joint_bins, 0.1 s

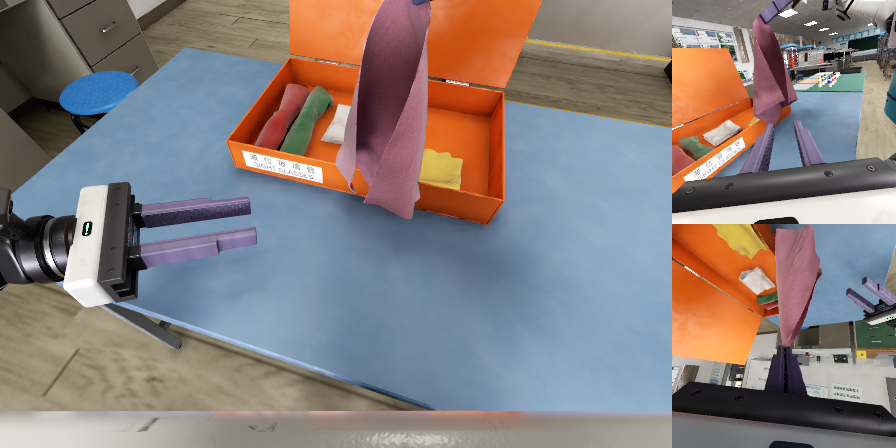R joints 135 58 -96 133 -93 53 -128, 440 -75 368, 68 53 -51, -60 80 2, 2. L joints 61 86 -90 130 0 25 -117, 365 113 148, 31 -94 -18, -95 -31 0, 37. Torso joints 302. Base. Head 0 55. Camera 142 0 460, 57 0 -82, 0 -100 0

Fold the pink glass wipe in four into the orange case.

125 133 128 130 126 122 123 0 128 128 128 128 128 128 128 74 128 128 128 128 128 128
